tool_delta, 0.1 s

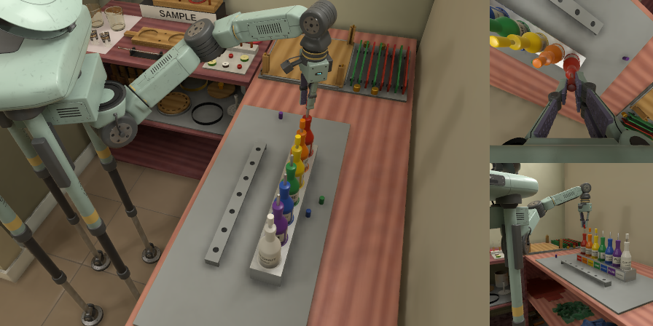R 156 705 866, 0 100 0, -21 0 98, 13. Base. Camera 981, -3 74 67, 100 4 0

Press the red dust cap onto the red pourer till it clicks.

R500500520500500500487 B500500500
